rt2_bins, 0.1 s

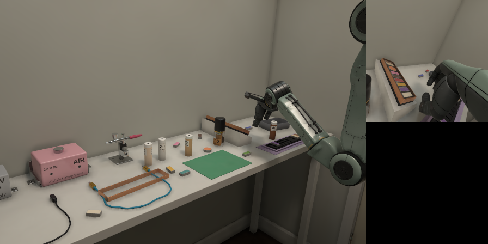R 483 -252 883, 34 -18 -92, 27 -92 27, 12, tips 22 34 129, 23 78 130, 8 53 89, -13 49 79. Base. Camera 14 966 1280, 55 -78 -31, -81 -58 3

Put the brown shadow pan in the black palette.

0 142 132 132 119 133 151 229 128 128 128 128 128 128 128 128 128 128 128 128 128 128 128
